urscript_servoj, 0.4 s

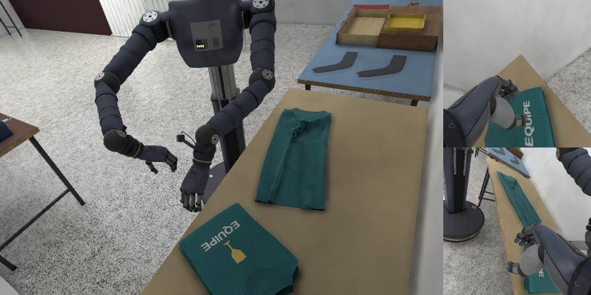R joints 68 31 -78 59 111 -81 -93, 566 -170 226, -1 0 -100, -41 91 0, 46, tips 15 16 125, 21 77 125, 4 77 125, -13 78 121, -28 80 109. L joints 64 1 -62 43 47 -51 11, 713 -21 224, 0 0 -100, -88 47 0, 46, tips 15 -16 124, 21 -77 125, 4 -77 125, -12 -77 122, -28 -79 109. Torso joints 884. Base. Camera 1267 219 942, -74 -16 -66, -8 99 -15
servoj([1.1841, 0.5468, -1.3602, 1.0278, 1.9452, -1.4142, -1.6298]) # right
rq_move(132) # right
set_thumb([0.015, 0.016, 0.125]) # right
set_index([0.021, 0.077, 0.125]) # right
set_middle([0.004, 0.077, 0.125]) # right
set_ring([-0.013, 0.078, 0.121]) # right
set_little([-0.028, 0.080, 0.109]) # right
servoj([1.1095, 0.0205, -1.0879, 0.7588, 0.8166, -0.8902, 0.1834]) # left
rq_move(133) # left
set_thumb([0.015, -0.016, 0.124]) # left
set_index([0.021, -0.077, 0.125]) # left
set_middle([0.004, -0.077, 0.125]) # left
set_ring([-0.012, -0.077, 0.122]) # left
set_little([-0.028, -0.079, 0.109]) # left
set_torso([0.884])
set_base([0.000, 0.000, 0.0000])

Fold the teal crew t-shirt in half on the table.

servoj([1.1839, 0.5488, -1.3601, 1.0305, 1.9451, -1.4132, -1.6295]) # right
servoj([1.1092, 0.0204, -1.0885, 0.7607, 0.8151, -0.8909, 0.1854]) # left
set_index([0.021, -0.078, 0.125]) # left
set_ring([-0.012, -0.078, 0.122]) # left
set_little([-0.028, -0.080, 0.109]) # left
set_base([0.000, 0.000, 0.2466])
